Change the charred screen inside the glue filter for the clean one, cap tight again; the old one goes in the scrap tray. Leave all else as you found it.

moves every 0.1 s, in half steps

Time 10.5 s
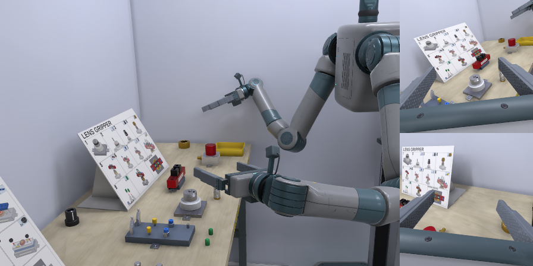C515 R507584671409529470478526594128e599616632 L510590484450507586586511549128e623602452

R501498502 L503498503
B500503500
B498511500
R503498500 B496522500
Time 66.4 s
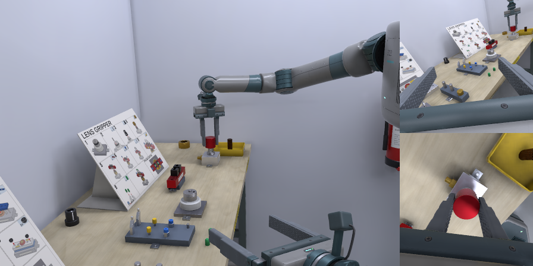C515 R509620635500600500597500523046e594553642 L517589404450507586586511549128e630602372

R503532500
hold
R502504499
hold
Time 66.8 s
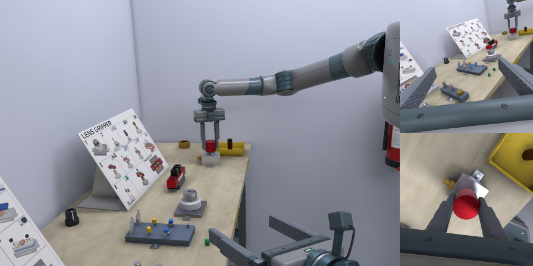C515 R509623635500600500597500523046e595554641 L517589404450507586586511549128e630602372

hold
hold
R503502500500484500500
R503508500500468500500
R503508500500456500500
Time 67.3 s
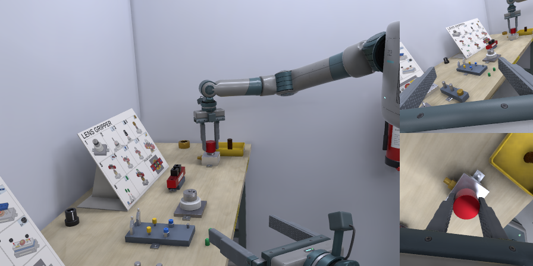C515 R509624635500600500596500530046e595555641 L517589404450507586586511549128e630602372

R502506499500452500500
R502500499500452503500e497492503
R503498497500452503500
R504496499501452502500
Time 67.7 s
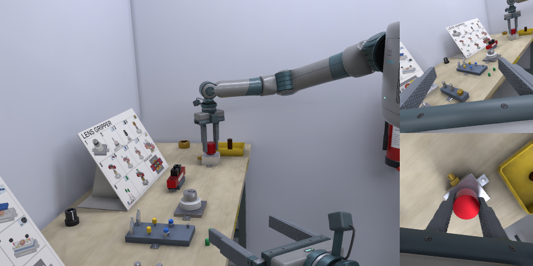C515 R509625635499600500584500554046e595554642 L517589404450507586586511549128e630602372

R504496499500450500500
R503496503500450500500
R501498502499452498500
R501502502500452500500
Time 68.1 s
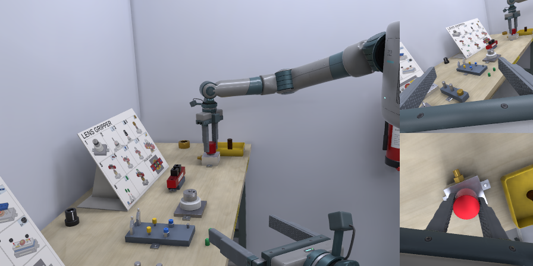C515 R510625635500600500565500576046e595553642 L517589404450507586586511549128e630602372

R502504499500454500500
R502504499500466500500
hold
hold
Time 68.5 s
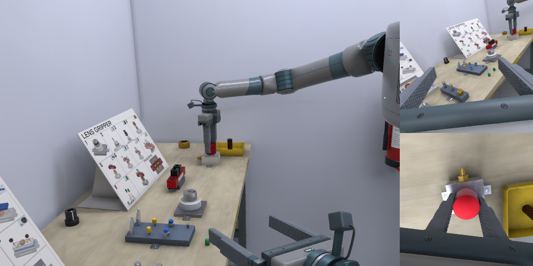C515 R509626635500600500548500588046e595553642 L517589404450507586586511549128e630602372

hold
hold
R503500500
R503504500501508502500
R503504500500546500500
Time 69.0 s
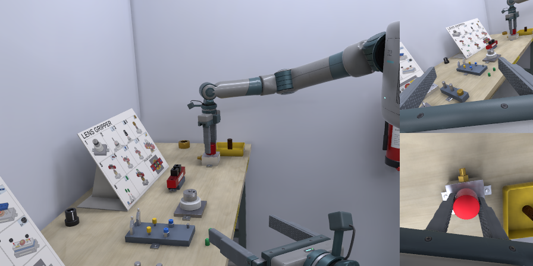C515 R509626635500600500549500587046e595553642 L517589404450507586586511549128e630602372

R502502499500590500500
R502502499500626500500
R502502499500642500500
R503502500500646500500e496512493
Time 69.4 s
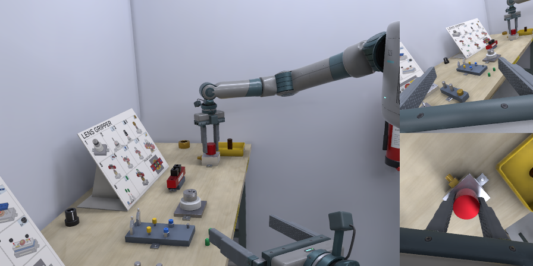C515 R509626635500600500593500537046e595555641 L517589404450507586586511549128e630602372

R503502500500648500500
R503502500500648500500
R503502500500648500500
R503502500500648500500
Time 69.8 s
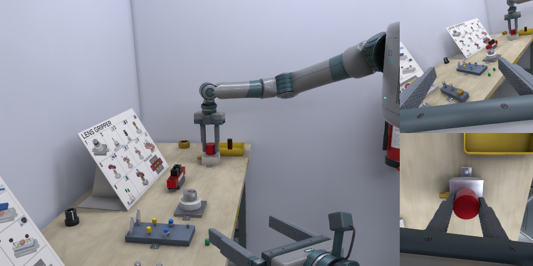C515 R509626635500600500590500456046e595557640 L517589404450507586586511549128e630602372

R503502500500648500500
R503502500500648500500
R502502499500648500500e495516488
R503502500500648500500
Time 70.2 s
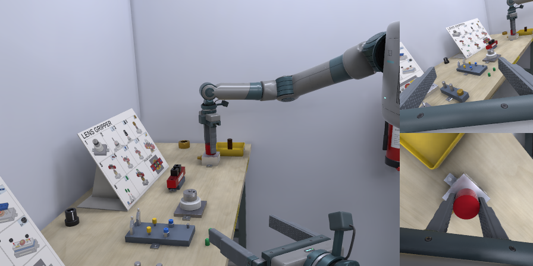C515 R509626635500600500528500404046e595560639 L517589404450507586586511549128e630602372

R503502500500648500500
R503502500500648500500
R503502500500648500500
R503502500500648500500
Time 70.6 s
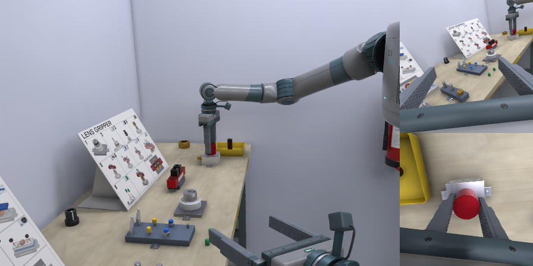C515 R509626635500600500448500415046e595563637 L517589404450507586586511549128e630602372

R502502499500648500500e497520484
R502502499500648500500
R502502499500648500500
R502502499500648500500
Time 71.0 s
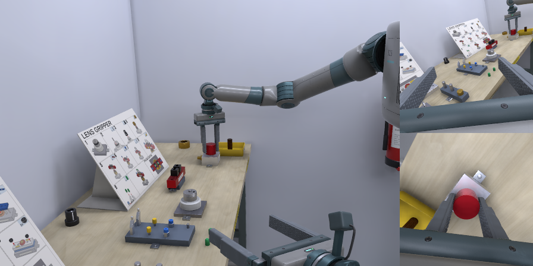C515 R509626635500600500402500481046e594566635 L517589404450507586586511549128e630602372

R503502500500648500500
R503502500500648500500
R503502500500640500500e495524478
R503502500500602500500
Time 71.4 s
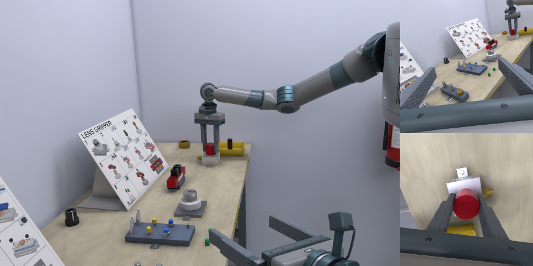C515 R509626635500600500419500558046e594571632 L517589404450507586586511549128e630602372

R502502499500558500500
hold
hold
hold
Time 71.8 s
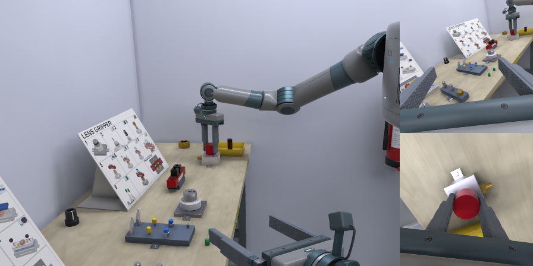C515 R509626635500600500429500571046e594572631 L517589404450507586586511549128e630602372

hold
R503502500500500500514
hold
hold
hold
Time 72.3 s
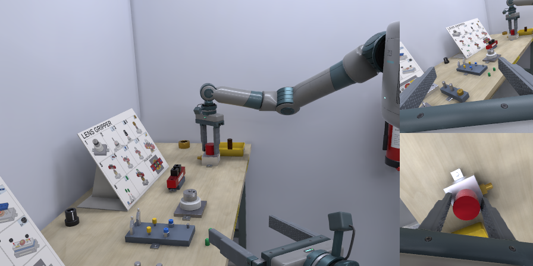C515 R509627635500600500429500571060e594572631 L517590404450507586586511549128e630602372

R503496500500476500500
R503496500500430500500
R502498499500388500500
R501498502500364500500
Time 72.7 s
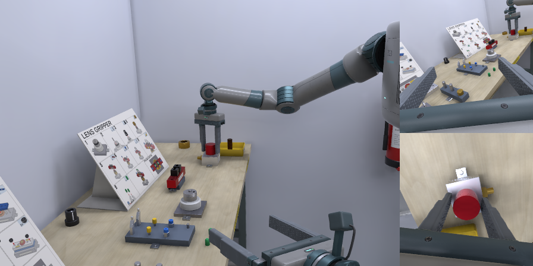C515 R509627635500600500412500547060e594571632 L517589404450507586586511549128e630602372

R502498499498356501500
R501498502498354501500e501470520
R503496500500354500500
R503496500500354500500
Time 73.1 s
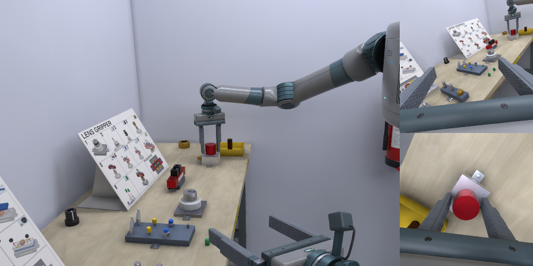C515 R509627635500600500403500477060e595566635 L517589404450507586586511549128e630602372

R503498500500354500500
R502498499500354500500
R503498500500354500500
R503496500500354500500
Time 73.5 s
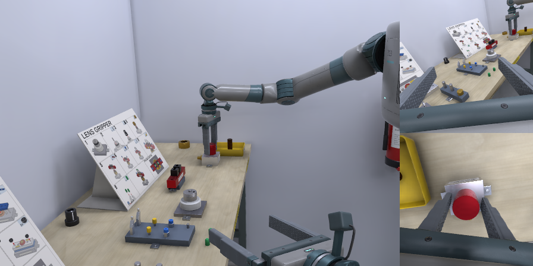C515 R509627635500600500461500408060e595563637 L517589404450507586586511549128e630602372

R503496500500354500500
R502496499500354500500
R503498500500354500500
R500498500500354500500e494478505
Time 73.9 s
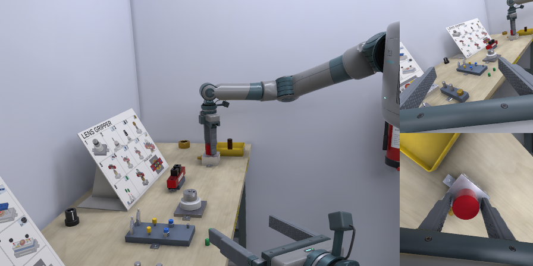C515 R510627635500600500532500405060e595560639 L517589404450507586586511549128e630602372

R501498502500354500500
R503498500500354500500
R503496500500354500500
R503496500500354500500
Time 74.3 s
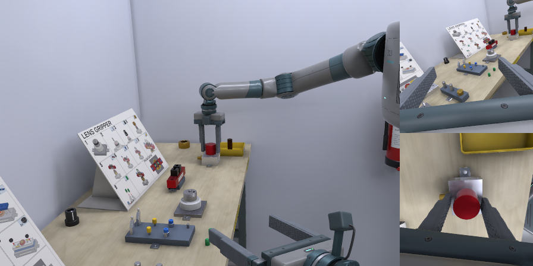C515 R509626635500600500592500460060e595557640 L517589404450507586586511549128e630602372

R503498500500354500500
R503498500498354501500
R502498499498354501500
R503496500498354501500
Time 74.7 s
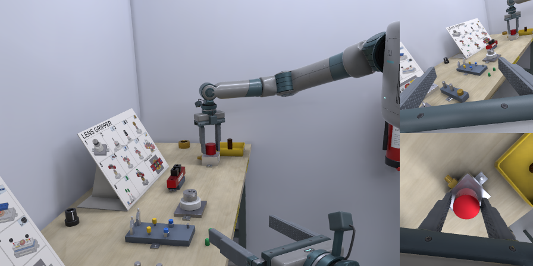C515 R509626635500600500587500550060e595555641 L517589404450507586586511549128e630602372

R503496500501378502500e495484504
R503496500501422502500
R500498500
hold
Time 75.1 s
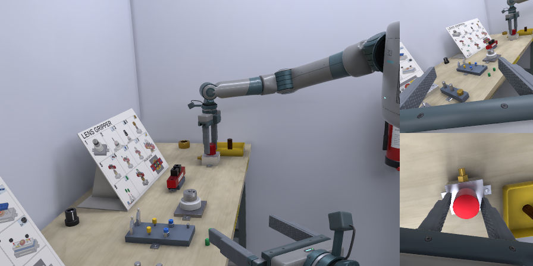C515 R510626635500600500548500588060e595553642 L517589404450507586586511549128e630602372

R502500499500498500460
R502498499500500500460
R503498500500500500460
R503498500500500500490
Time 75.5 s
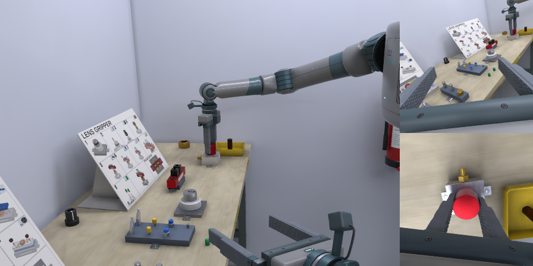C515 R509626635500600500548500588046e595553642 L517589404450507586586511549128e630602372

R503498500500526500490
R503498500500570500490
R503498500500612500500
R502498499498634501500
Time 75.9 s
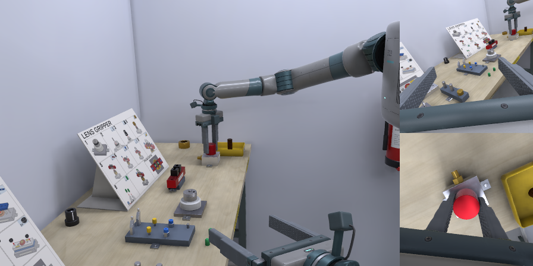C515 R509626635500600500578500563046e595554642 L517589404450507586586511549128e630602372

R502498499498642501500
R502498499498646501500
R502498499498646501500e496512493
R502498499498648501500
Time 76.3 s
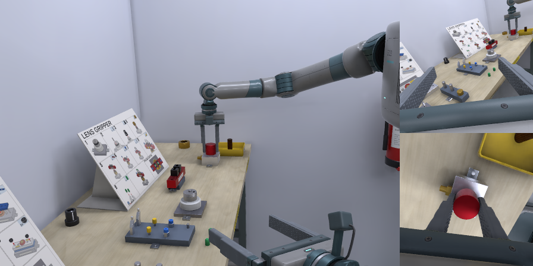C515 R509626635500600501600500496046e595556641 L517589404450507586586511549128e630602372

R502498499498646501500
R502498499498646501500
R502498499498646501500
R502498499498648501500
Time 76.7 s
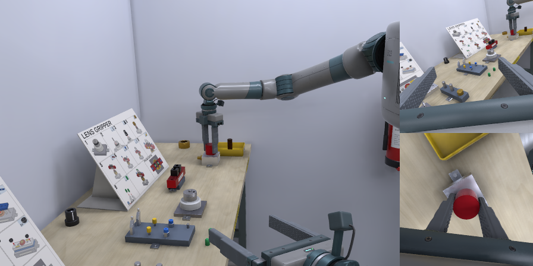C515 R509626635500600500564500423046e595559639 L517589404450507586586511549128e630602372

R502498499498648501500
R502498499500646503500e498516491
R502498499500646503500
R502498499500646503500
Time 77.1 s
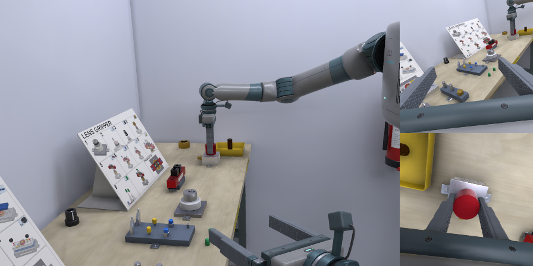C515 R509626635500600500476500403046e595561638 L517589404450507586586511549128e630602372

R502498499501646502500
R502498499501646502500
R502498499501646502500
R503498500501648502500e495520485
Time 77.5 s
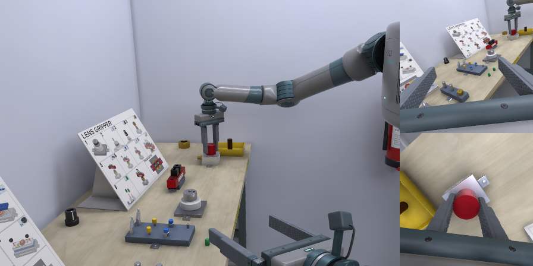C515 R509626635500600500418500443046e595565636 L517589404450507586586511549128e630602372

R503498500501648502500
R503498500501648502500
R503498500500646500500
R503498500500646500500
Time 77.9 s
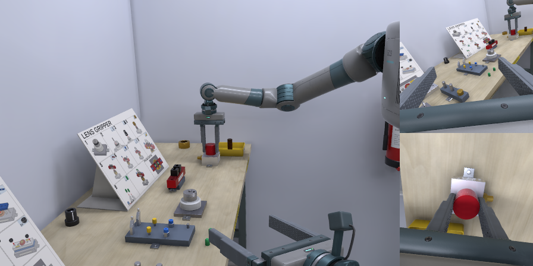C515 R509627635500600499406500533046e594569633 L517589404450507586586511549128e630602372

R503498500500622500500
R503498500500578500500
hold
hold
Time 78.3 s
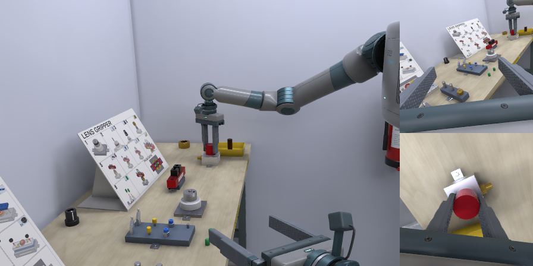C515 R509627635500600500429500570046e594572631 L517589404450507586586511549128e630602372

hold
hold
R503498500500500500514
hold
hold
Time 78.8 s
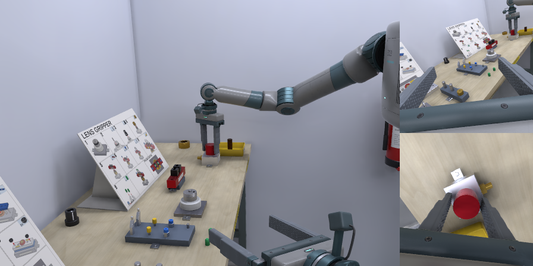C515 R510627635500600500429500571060e594572631 L517589404450507586586511549128e630602372

hold
R502498499500492500500
R502498499500454500500
R502498499500408500500e499478514
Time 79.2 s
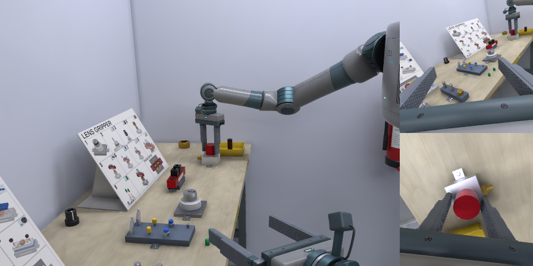C515 R509627635500600500421500561060e594572631 L517589404450507586586511549128e630602372

R501496502501374502500
R503496500501360502500
R503498500500356500500
R503498500500354500500
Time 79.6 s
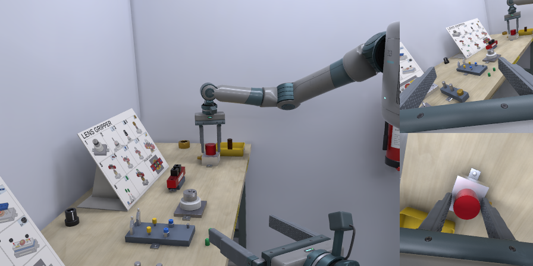C515 R510627635500600500400500498060e595568635 L517589404450507586586511549128e630602372

R500498500500352500500
R503498500500352500500
R502498499500354500500e496472511
R503498500500354500500
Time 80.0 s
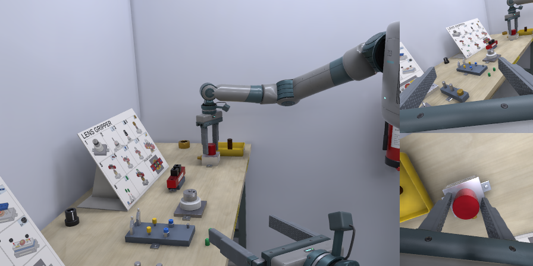C515 R509627635500600500443500418060e595564637 L517589404450507586586511549128e630602372

R503498500500354500500
R503498500500354500500
R503498500500354500500
R503498500500354500500
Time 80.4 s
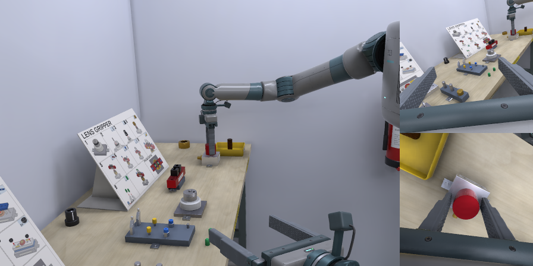C515 R510627635500600500512500401060e595560639 L517589404450507586586511549128e630602372

R501498502500352500500
R503498500501352502500
R503498500501354502500
R502498499501354502500
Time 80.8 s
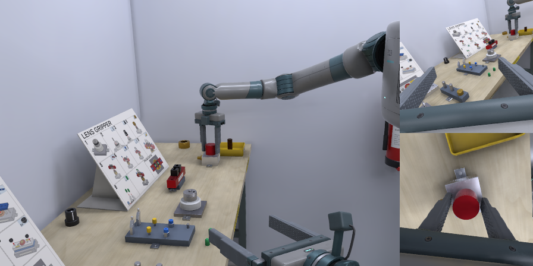C515 R510627635500600500587500451060e595558640 L517589404450507586586511549128e630602372

R502496499500354500500
R502496499500352500500e493480504
R503498500500354500500
R501498502500360500500
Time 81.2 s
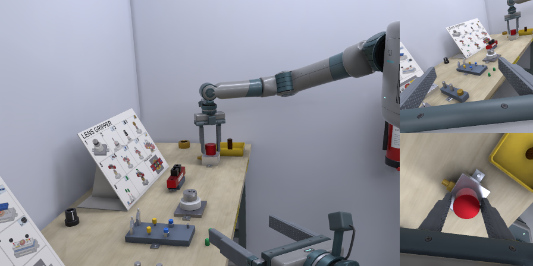C515 R509626635500600500595500532060e595555641 L517589404450507586586511549128e630602372

R501498502500400500500
R503498500500444500500
hold
R502498499500496500460
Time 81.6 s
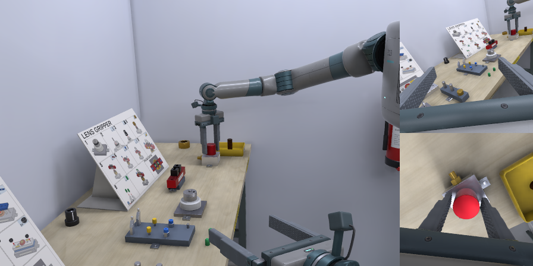C515 R510627635500600500578500562059e595554641 L517589404450507586586511549128e630602372

R502498499500500500460
R503498500500500500460
R503498500500500500490
R503498500500508500490
R503498500500546500490
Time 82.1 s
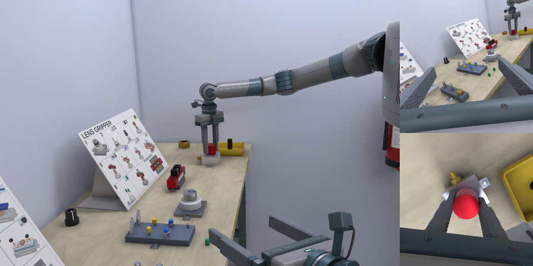C515 R509627635500600500579500562046e595554641 L517589404450507586586511549128e630602372

R503498500500592500500
R502498499500626500500
R503498500500642500500
R503498500500646500500e498510494
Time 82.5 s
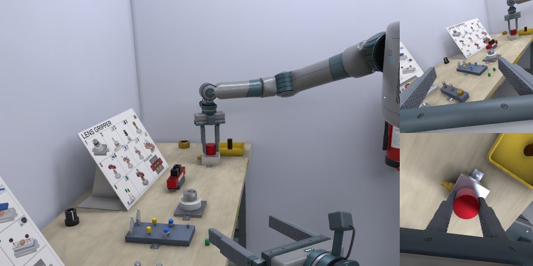C515 R509627635500600500600500507046e595556641 L517589404450507586586511549128e630602372

R503498500500648500500
R503498500500646500500
R503498500500646500500
R503498500500646500500
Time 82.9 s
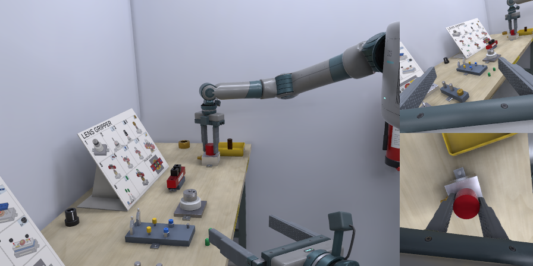C515 R509627635500600500572500431046e595558640 L517589404450507586586511549128e630602372

R503498500500648500500
R503498500500648500500
R503498500500648500500
R503498500500646500500e497516487
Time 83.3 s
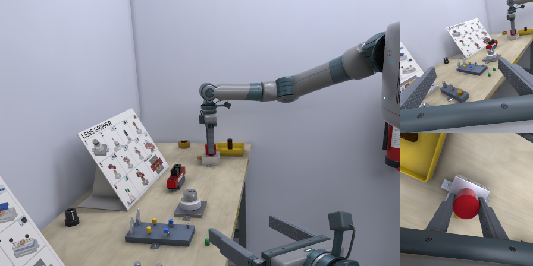C515 R509627635500600500497500400046e595561638 L517589404450507586586511549128e630602372

R503498500500646500500
R503498500500646500500
R503498500500648500500
R502498499500648500500
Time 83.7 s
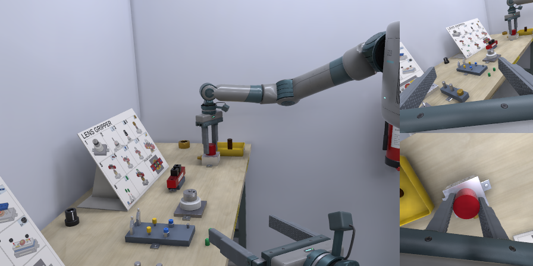C515 R509627635500600500424500435046e595564636 L517589404450507586586511549128e630602372

R502498499500648500500
R502498499500646500500e496520483
R502498499500646500500
R502498499500646500500
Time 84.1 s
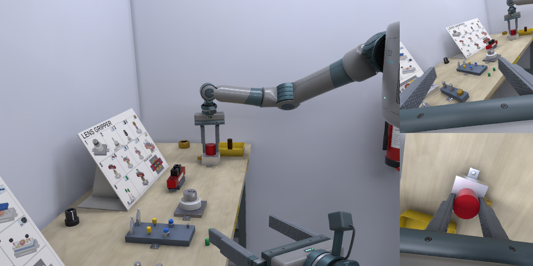C515 R509627635500600500401500513046e594568634 L517589404450507586586511549128e630602372

R502498499500640500500
R502498499500600500500
R502498499500556500500
hold
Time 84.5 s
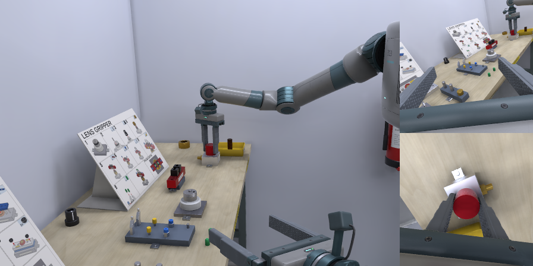C515 R509627635500600500426500567046e594572631 L517589404450507586586511549128e630602372

hold
hold
hold
R502498499500500500514
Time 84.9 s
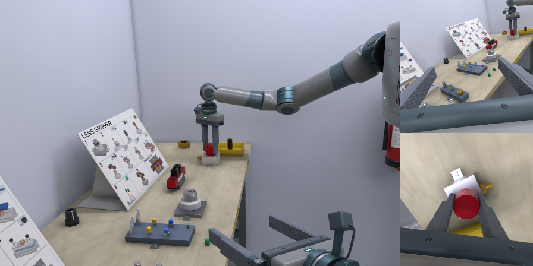C515 R509627635500600500429500571047e594572631 L517589404450507586586511549128e630602372

hold
hold
hold
R504498502500476500500
